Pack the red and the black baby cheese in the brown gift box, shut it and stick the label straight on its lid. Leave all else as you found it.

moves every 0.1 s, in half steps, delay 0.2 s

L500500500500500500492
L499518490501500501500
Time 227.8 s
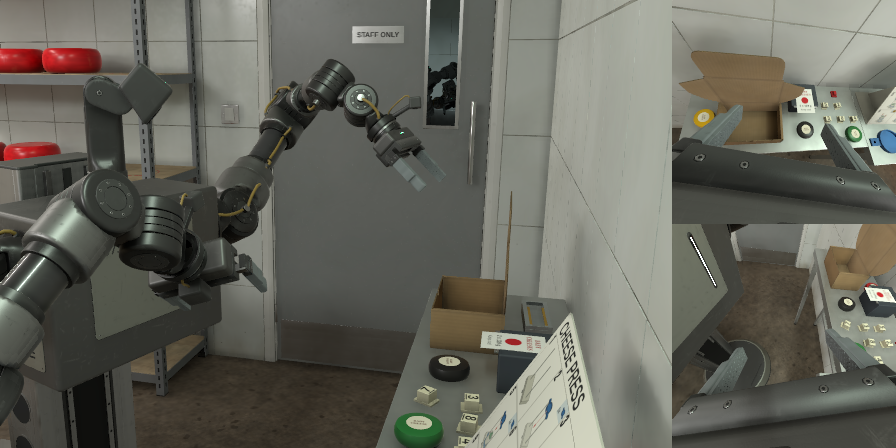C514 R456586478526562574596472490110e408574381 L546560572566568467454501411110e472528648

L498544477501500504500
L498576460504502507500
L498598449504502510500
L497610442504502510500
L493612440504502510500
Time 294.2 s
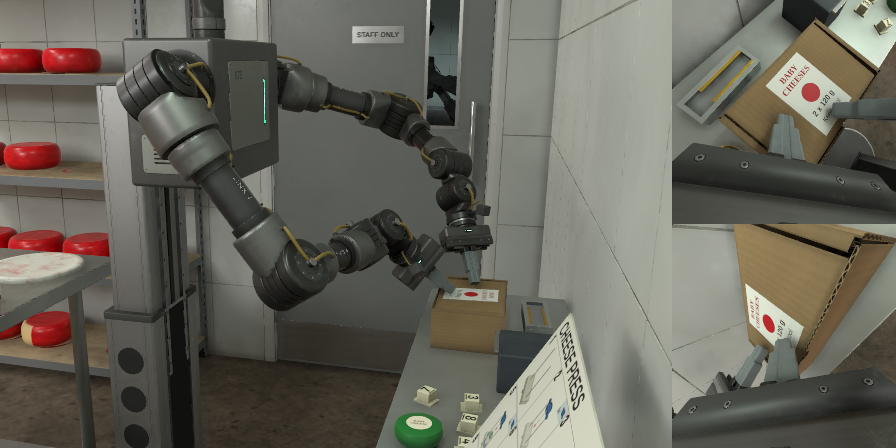C514 R560622589572566521437575481000e478589513 L576622600513581443402501478000e540536688

R496494501500500503540 L499502501501500501540
R499470499499500501540 L498470504500500500540
R488444487500500500540 L491442520500500500540
R462432472501500499540 L476424542499500499540
R434432463500500500540 L461428563500500500540
R424436462500500500540 L456434570500500500540
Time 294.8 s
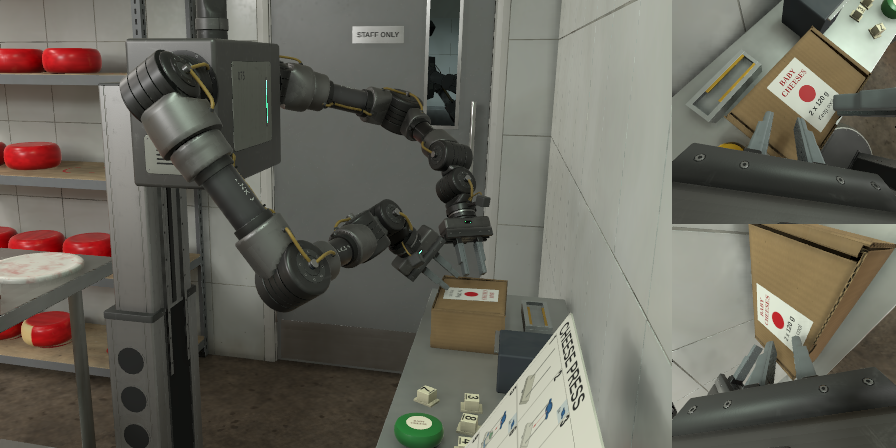C514 R558614587572566521437575481038e477590510 L574613604513581443402501478045e538531694

R434446463500500500538 L462446564500500500531
R450460468 L472460552e469466552
R468474478 L481476535
L491488517
R494498497
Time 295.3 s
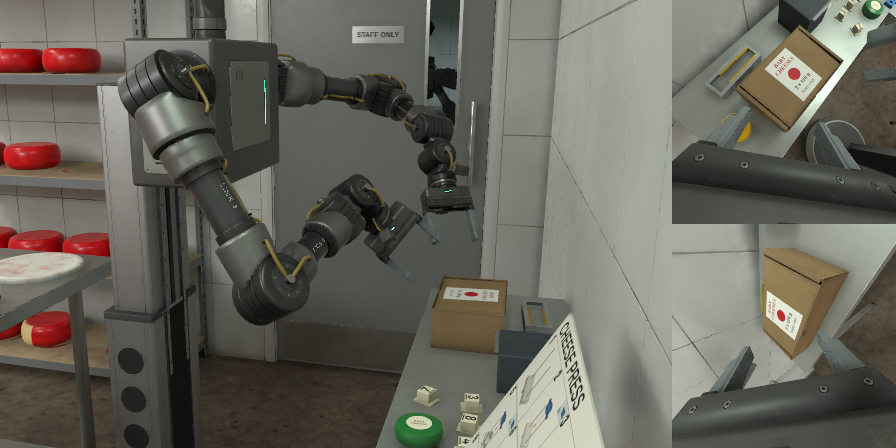C514 R543601579572566521437575481090e469593503 L566601618514581443403501478090e530522709

hold
hold
hold
hold
R499500501 L499500499
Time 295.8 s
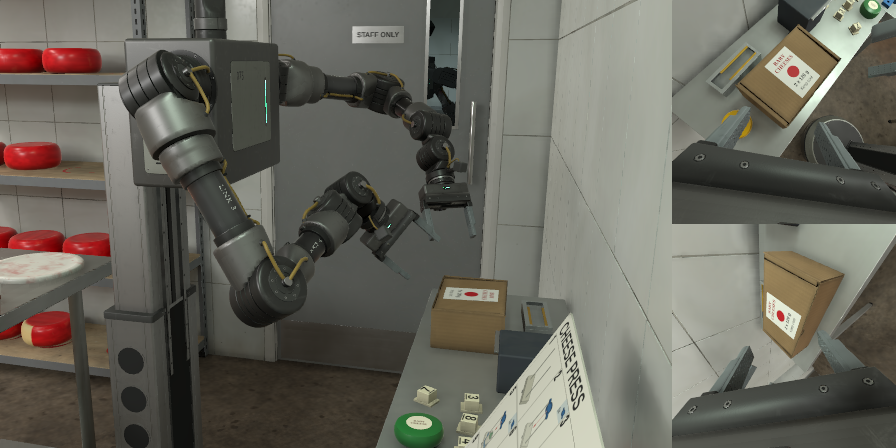C514 R543601579572566521437575481090e469593503 L565601619514581443403501478090e529522710

R496498501
hold
hold
hold
hold
hold
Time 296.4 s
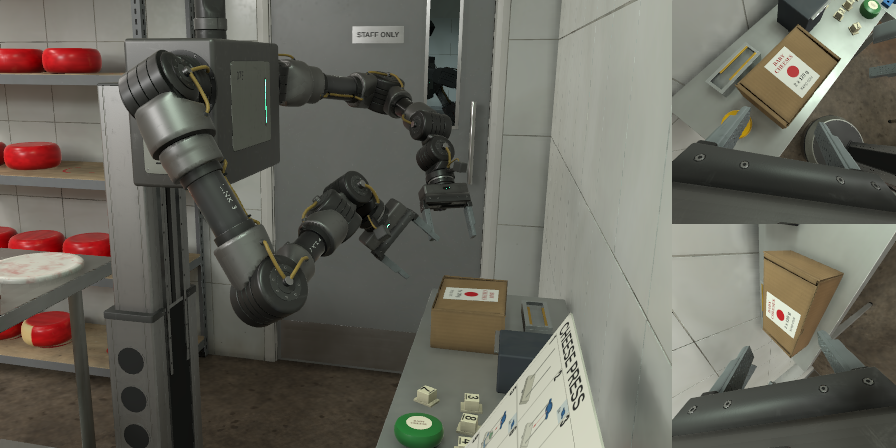C514 R542601579572566521437575481090e469593503 L565601619514581443403501478090e530522710

hold
hold
hold
hold
hold
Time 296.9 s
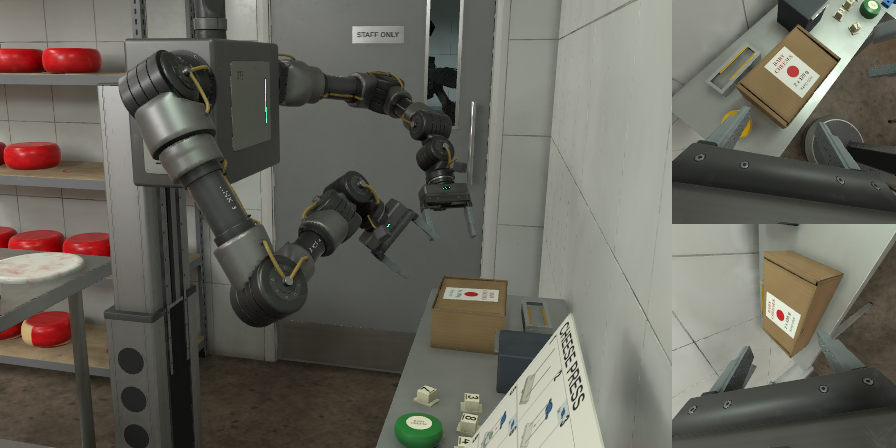C514 R542601579572566521437575481090e469593503 L565601619514581443403501478090e530522710

done
